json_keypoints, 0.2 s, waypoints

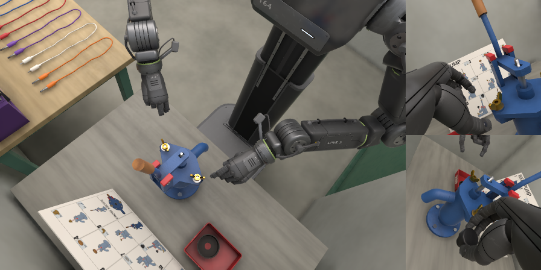R 377 -154 269, 0 -1 -100, 51 86 0, 21, tips 13 23 104, 20 57 106, 4 57 105, -9 36 47, -18 35 43. L 403 98 273, 34 -38 -86, -93 1 -37, 30, tips 12 -10 105, 12 -69 106, 5 -37 62, -9 -33 55, -18 -33 50. Base. Camera 616 144 962, -34 -20 -92, -68 73 9
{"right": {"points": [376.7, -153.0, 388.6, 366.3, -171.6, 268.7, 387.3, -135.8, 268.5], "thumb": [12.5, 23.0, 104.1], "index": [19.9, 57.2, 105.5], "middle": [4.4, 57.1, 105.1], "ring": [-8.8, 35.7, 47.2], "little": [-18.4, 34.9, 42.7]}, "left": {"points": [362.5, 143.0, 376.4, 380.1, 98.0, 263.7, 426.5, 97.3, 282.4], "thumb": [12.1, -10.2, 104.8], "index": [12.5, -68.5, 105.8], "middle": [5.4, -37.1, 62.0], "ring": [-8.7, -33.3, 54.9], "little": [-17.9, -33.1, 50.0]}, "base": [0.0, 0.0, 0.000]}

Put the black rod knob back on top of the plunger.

{"right": {"points": [421.8, -51.6, 440.4, 420.2, -65.6, 320.5, 422.6, -38.3, 320.4], "thumb": [14.5, 42.4, 97.5], "index": [19.0, 45.7, 102.4], "middle": [4.4, 47.9, 101.9], "ring": [-9.0, 36.0, 47.2], "little": [-17.8, 34.0, 43.7]}, "left": {"points": [362.2, 143.3, 376.6, 378.9, 97.8, 263.9, 426.5, 97.4, 282.7], "thumb": [12.1, -10.4, 104.8], "index": [12.5, -69.3, 105.8], "middle": [5.5, -37.1, 62.1], "ring": [-8.8, -33.4, 55.0], "little": [-17.6, -33.1, 49.9]}, "base": [0.0, 0.1, -0.001]}
